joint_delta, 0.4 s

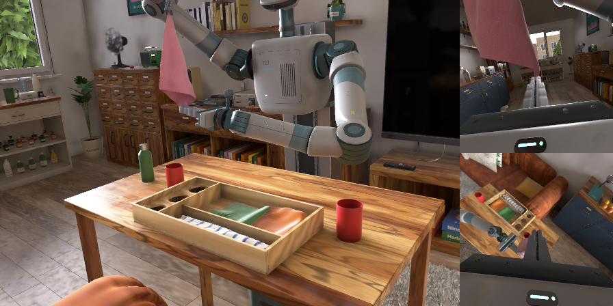R joints 142 37 -91 103 -70 84 35, 551 -165 566, 57 24 -79, 53 -84 12, 2. L joints 55 28 -71 114 130 -13 -66, 500 -196 236, 0 -99 10, -100 0 -1, 2. Torso joints 604. Base. Camera 1425 802 460, -73 -63 -28, -64 77 -6

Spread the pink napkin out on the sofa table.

R484551513519514492464501 L641556386543502552587498 B500500500
